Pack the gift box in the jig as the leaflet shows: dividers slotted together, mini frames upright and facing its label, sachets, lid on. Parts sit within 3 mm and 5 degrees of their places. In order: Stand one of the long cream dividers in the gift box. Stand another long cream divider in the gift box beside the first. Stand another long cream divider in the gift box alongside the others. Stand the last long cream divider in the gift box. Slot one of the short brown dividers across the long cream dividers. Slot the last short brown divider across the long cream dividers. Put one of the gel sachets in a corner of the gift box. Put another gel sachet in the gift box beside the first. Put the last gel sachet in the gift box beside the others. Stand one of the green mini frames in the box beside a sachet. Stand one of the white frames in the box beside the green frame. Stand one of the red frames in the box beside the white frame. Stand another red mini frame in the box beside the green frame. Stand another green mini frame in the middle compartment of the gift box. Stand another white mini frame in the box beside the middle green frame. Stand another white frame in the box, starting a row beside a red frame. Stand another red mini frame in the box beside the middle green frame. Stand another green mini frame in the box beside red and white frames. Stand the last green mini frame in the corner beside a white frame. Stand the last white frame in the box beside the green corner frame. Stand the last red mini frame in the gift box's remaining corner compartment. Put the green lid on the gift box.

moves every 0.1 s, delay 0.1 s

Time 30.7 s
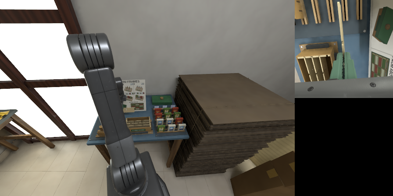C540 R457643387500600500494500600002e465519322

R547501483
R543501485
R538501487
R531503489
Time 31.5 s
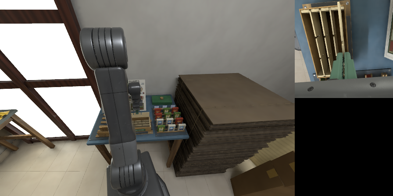C540 R483646378500600500494500600002e475517319

hold
hold
hold
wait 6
R499504499
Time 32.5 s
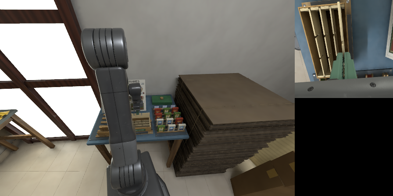C540 R483647378500600500494500600002e475517319

R499508499
R499512500
R500515500
R500520499
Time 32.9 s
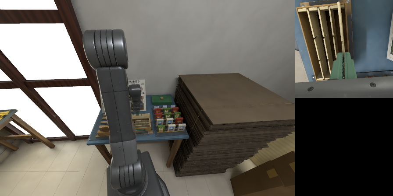C540 R483651378500600500494500600002e474519324

R500522499
R500519499
R500512499
R500505499
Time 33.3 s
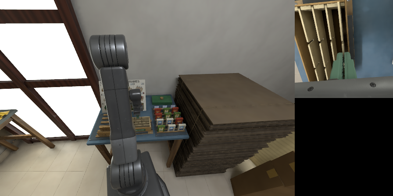C540 R483660378500600500494500600002e473522330

R500501499
hold
hold
R500499499500500500515
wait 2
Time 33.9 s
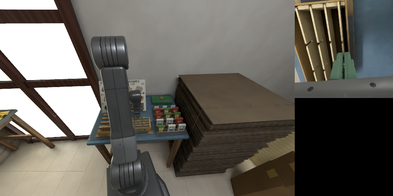C540 R483661378500600500494500600002e473523331

R500500499
hold
hold
R499494499
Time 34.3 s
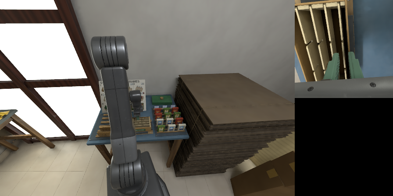C540 R483661378500600500494500600017e473523331

R496485498
R484481494
R466484488
R453490484
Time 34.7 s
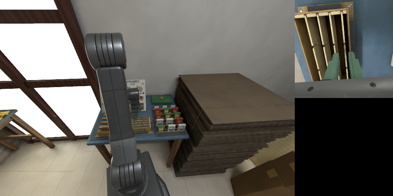C540 R475654376500600500494500600017e470519323

R449495482
R449498482
R448499482
R448499482
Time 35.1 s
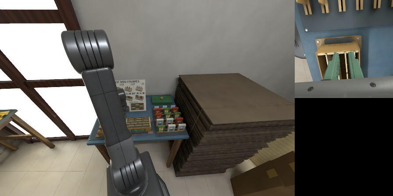C540 R453653369501600500494500600017e462518317

R449499482
R449501482
R450506483
R457513486
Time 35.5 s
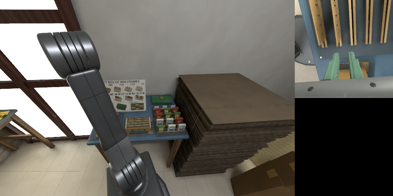C540 R431654362501600500494500600017e452519313

R470521490
R484523494
R495519497
R500511499
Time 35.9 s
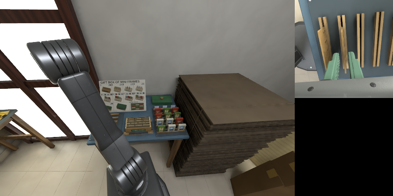C540 R422663359501600500494500600017e443524317

hold
R501500500500500501500
hold
hold
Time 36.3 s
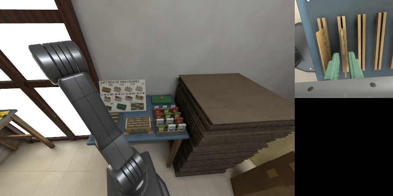C540 R422664359500600500494500600017e442524318

hold
R501500499500500500483
hold
hold
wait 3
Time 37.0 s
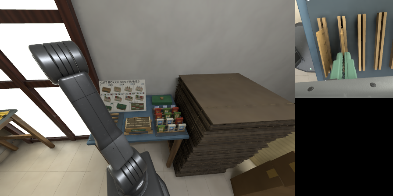C540 R422664359500600500494500600002e442524318

R500493500
R500482500
R502470500500501500500
R504461500500503500500
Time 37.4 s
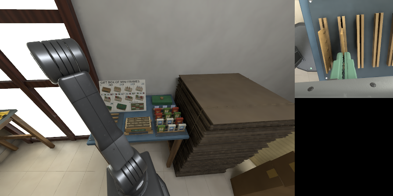C540 R422657359500600500495500600002e447521313

R511461501500512500500
R520468502500526500500
R528478504500536500500
R534488506500540500500
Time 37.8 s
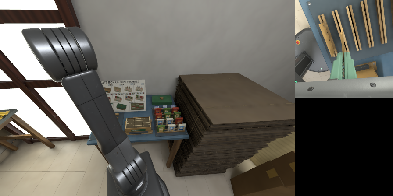C540 R430643360499600500529500596002e458515305

R537496507500540500500
R538500507500539499500
R538501506500539499500
R538502506500539500500
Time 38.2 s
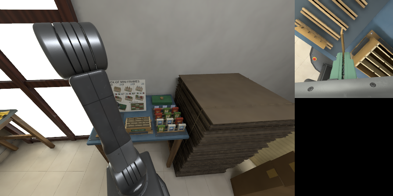C540 R446642363500600500578500562002e465514305

R538502506500539500500
R538501507500539500500
R538501507500531499500
R538502506500518499500
